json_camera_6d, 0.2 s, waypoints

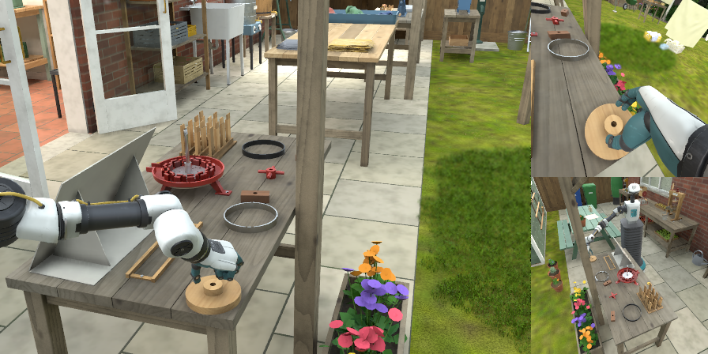R -118 220 1210, -17 72 68, 88 -19 43, 60, tips 15 9 124, 24 84 125, 6 84 125, -10 40 66, -21 39 59. Base. Camera 1509, -1 -92 -40
{"arm": {"position": [-0.118, 0.220, 1.210], "rotation": [-0.440, -0.669, 0.599, 0.882, -0.195, 0.429], "gripper": 0.060, "thumb": [0.015, 0.009, 0.124], "index": [0.024, 0.084, 0.125], "middle": [0.006, 0.084, 0.125], "ring": [-0.010, 0.040, 0.066], "little": [-0.021, 0.039, 0.059]}, "base": [0.000, 0.000, 0.000]}

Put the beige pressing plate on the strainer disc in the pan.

{"arm": {"position": [-0.120, 0.220, 1.211], "rotation": [-0.440, -0.669, 0.599, 0.882, -0.195, 0.429], "gripper": 0.060, "thumb": [0.015, 0.009, 0.124], "index": [0.024, 0.085, 0.125], "middle": [0.006, 0.084, 0.125], "ring": [-0.010, 0.040, 0.066], "little": [-0.021, 0.039, 0.059]}, "base": [0.000, 0.000, 0.000]}
